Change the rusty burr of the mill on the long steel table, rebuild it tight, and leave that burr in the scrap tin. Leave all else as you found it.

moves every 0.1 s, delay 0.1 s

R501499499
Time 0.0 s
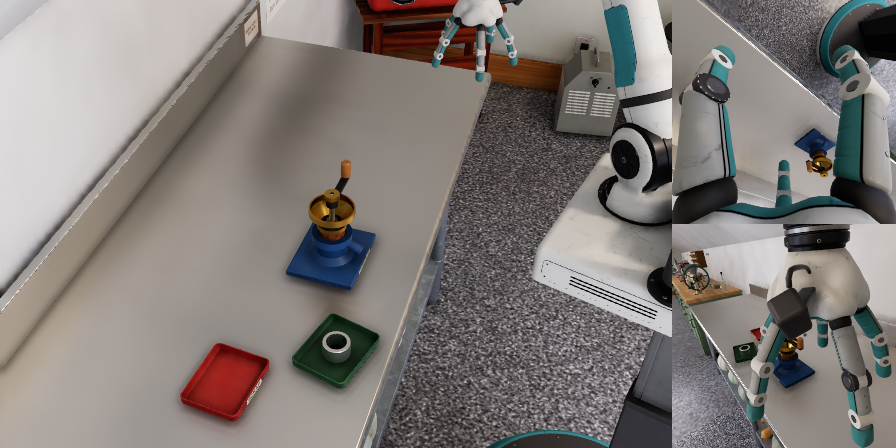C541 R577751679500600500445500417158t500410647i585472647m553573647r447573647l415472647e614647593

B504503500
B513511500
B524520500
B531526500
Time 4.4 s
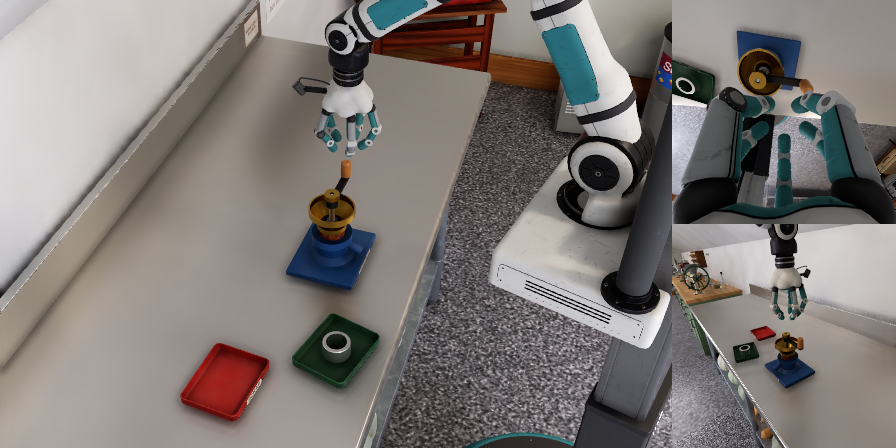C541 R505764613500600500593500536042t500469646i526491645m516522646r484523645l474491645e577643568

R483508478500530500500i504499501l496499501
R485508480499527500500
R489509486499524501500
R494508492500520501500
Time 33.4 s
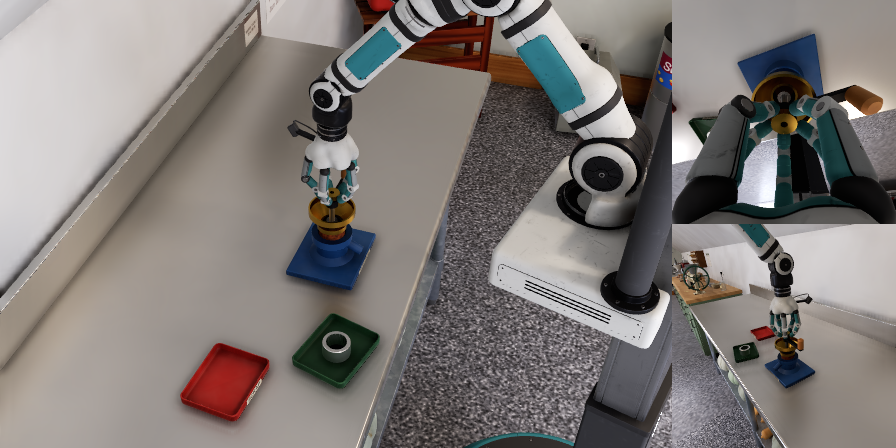C541 R499788603500600500600500506029t500478647i522493647m513519646r487518647l479492646e563653570

R502499500500447500500t500512494i484505492m492489493r509488492l514505493
R502498500500446500500t500512494i483505491m492488492r510487491l514505492
R502498500500446500500
R502498500500447500500m493488493
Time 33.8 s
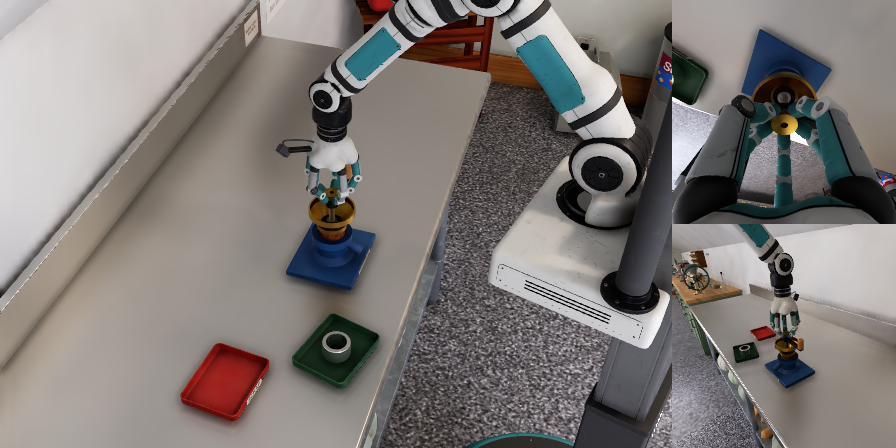C541 R499788603500600500567500575026t500479646i520494646m512518645r488517646l480493645e563653570

R501498500500447500500
R501498500499446500500
R501498500499446500500
R501498500500446500500
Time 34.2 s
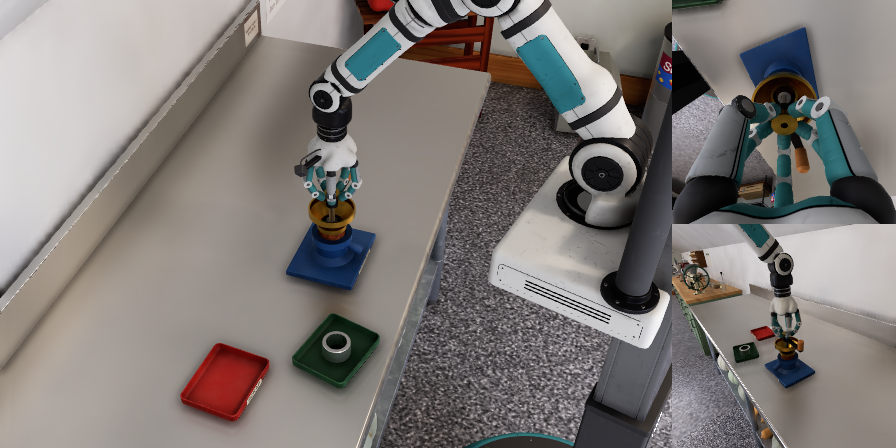C541 R499788603500600500494500600026t500480646i520494646m512518645r488517646l480494645e563653570

R501498500500446500500
R501498500500447500500
R501498500500447500500
R501498500500446500500
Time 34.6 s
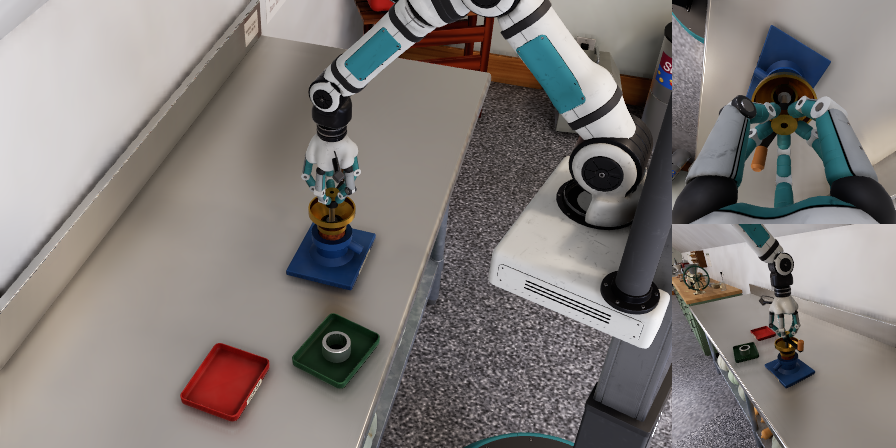C541 R499788603501600500431500573026t500480646i520494646m512518645r488517646l480494645e563653570

R501498500500446500500
R501498500500447500500
R501498499500447500500m494488493l513504493
R501498499500446500500
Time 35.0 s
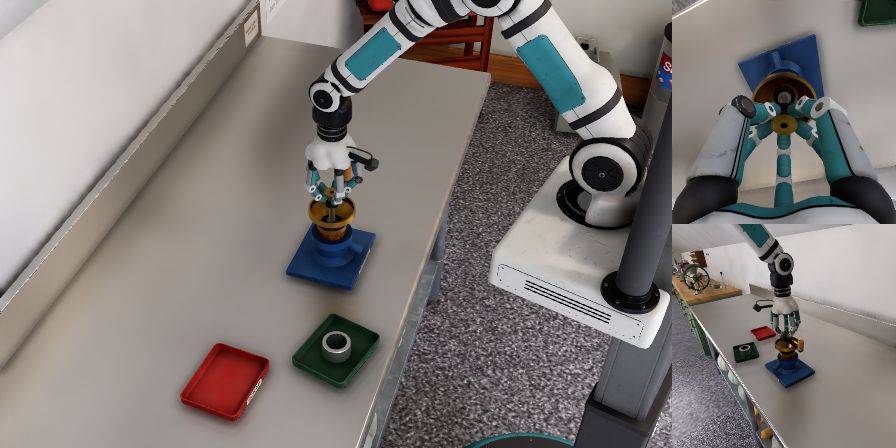C541 R499788603500600500400500493026t500479646i520494646m512518645r488517646l480494645e563653570

R502498499499446500500
R502498500499446500500
R502498500500446500500
R502498499500447500500
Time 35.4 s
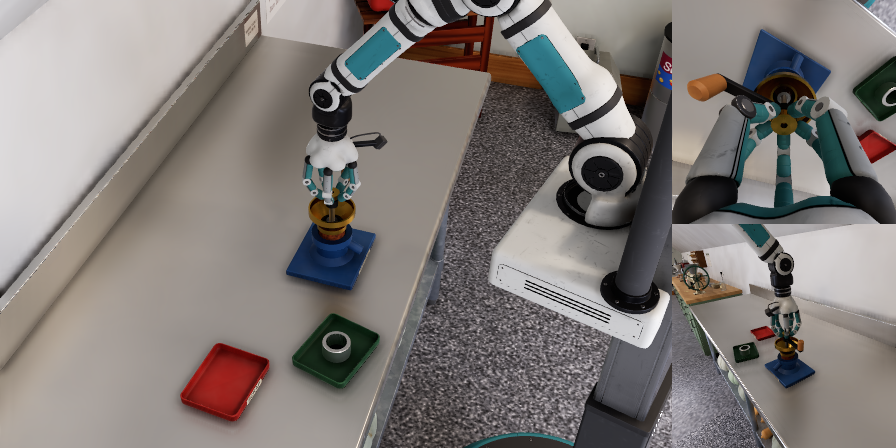C541 R499788603500600500435500424026t500479646i520494646m512518645r487517646l480493645e563653570

R502498499500447500500
R502498499500446500500
R502498499500446500500
R502498499500450500500
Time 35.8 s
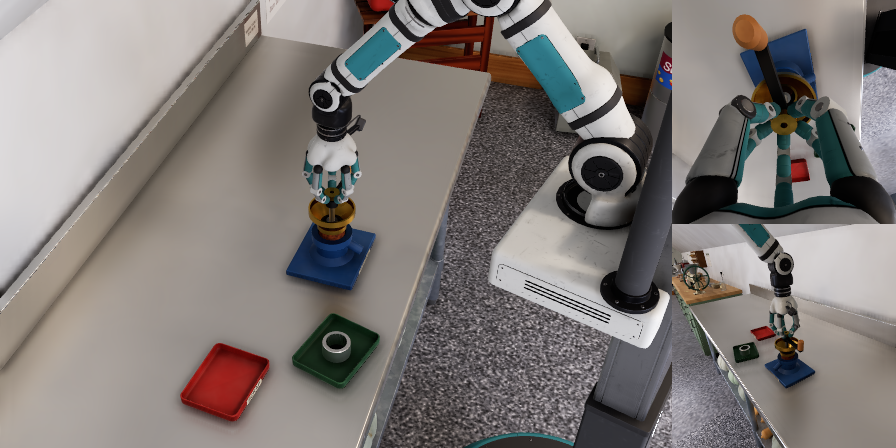C541 R499788603500600500509500400026t500479646i520494646m512518645r487517646l480493645e563653570

R502498500499455500500
R502498500499464500500m495488494
R502498500500474500500
R502498500500484500500
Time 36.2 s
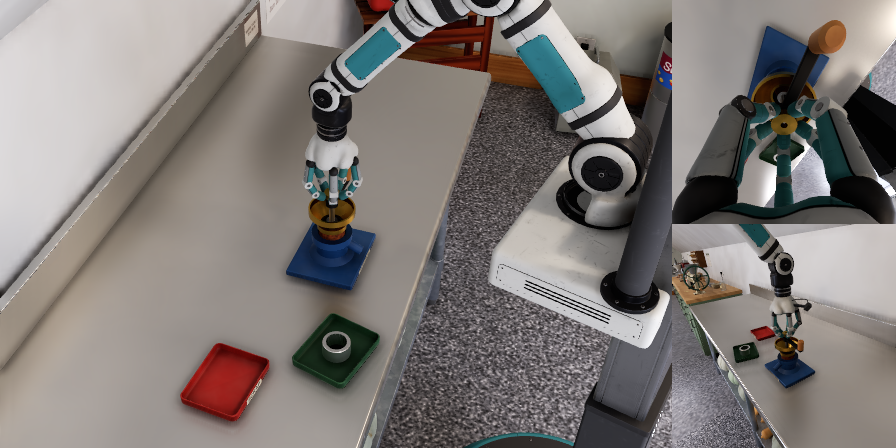C541 R499788603500600500568500427026t500479646i520493646m512517645r488517646l480493645e563653570

hold
hold
Rt500511494i485504492m494489494r509488492l513504494
R502498500500501500500t500505497i493502496m497495497r505494496l506502497
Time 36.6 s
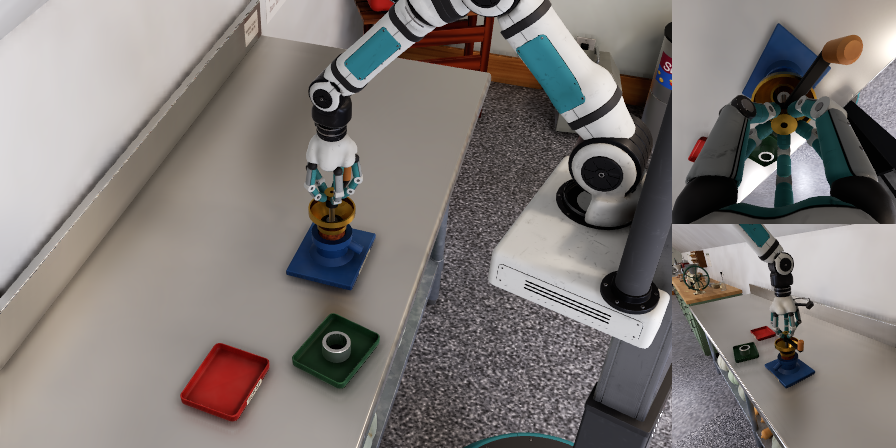C541 R499788603500600500578500437026t500479646i520493646m513517645r488517646l480493645e563653570

R502498500500503500500t500499500i500501500m500500501r500499500l501500500
R502498500500509501500i501500500m500501500r500501500l499500500
R502499500500518501500m500501500r499501500
R502499500500533500500t500500499i500500499m500501499l499500499
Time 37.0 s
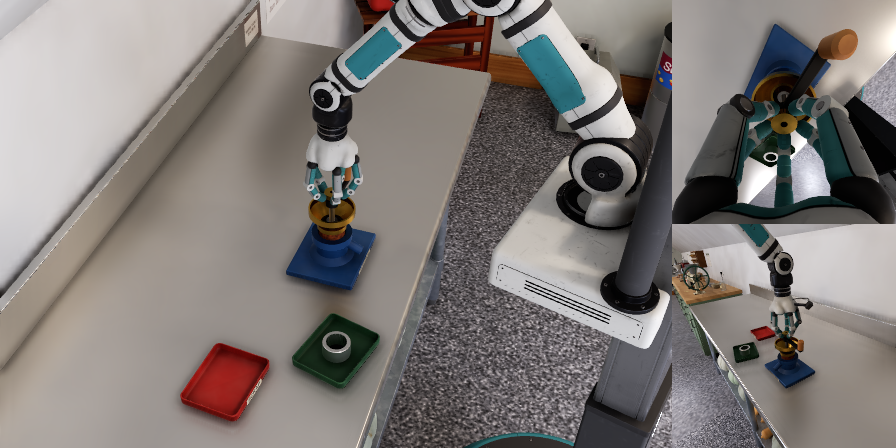C541 R499788603500600500571500430029t500477647i522492647m514518646r487518646l478493646e563653570

R501499500500546500500t500499499i501500499m501501499r499501499l499499499
R501499500500553500500t500496500i504500500m503503500r497503500l496498500
R502499500500554500500t500496500l497499500
R502499500500554500500i503499500
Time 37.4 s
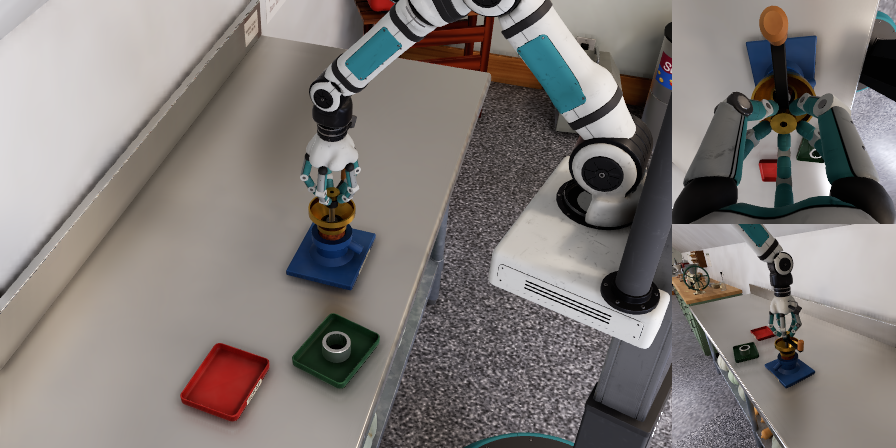C541 R499788603500600500511500401035t500474646i524492646m515520645r486520646l476492645e563653570

R501499500500554500500i502499500m501501501r499502500l499500501
R501499501500554500500m500501501l498500501
R501499501500554500500m500501501r499501500
R502499500500554500500
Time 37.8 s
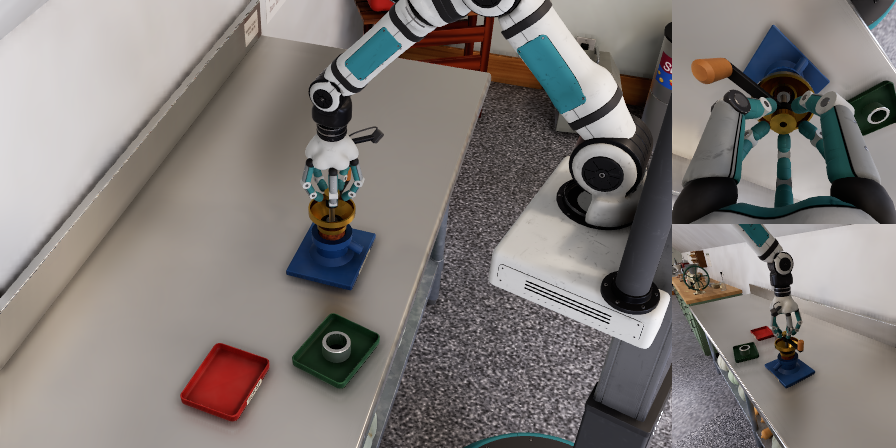C541 R499788603500600500437500423039t500472646i527491646m516522646r484522646l474492646e563653570

R502499500500554501500t500499500
R502499500500554501500
R501499500500555500500
R501499501500555500500
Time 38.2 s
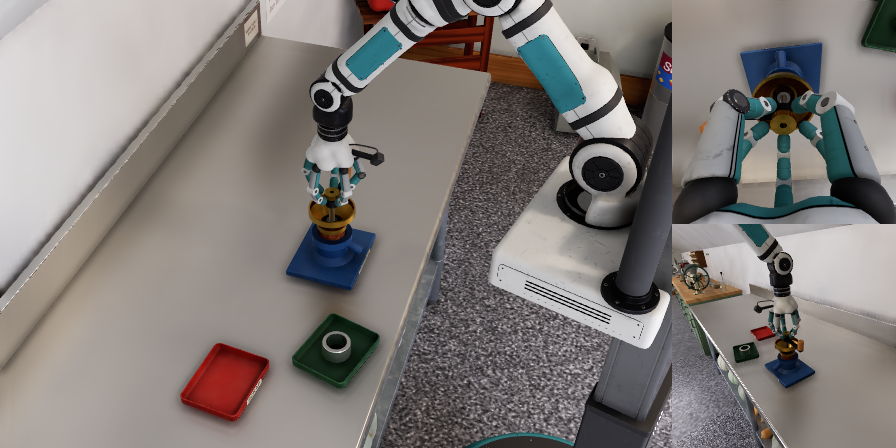C541 R499788603500600500400500492040t500472646i527491646m516523646r483522646l473492646e563653570

R501499501500554500500
R502499500500554500500
R502499500500554500500
R502499500500554501500
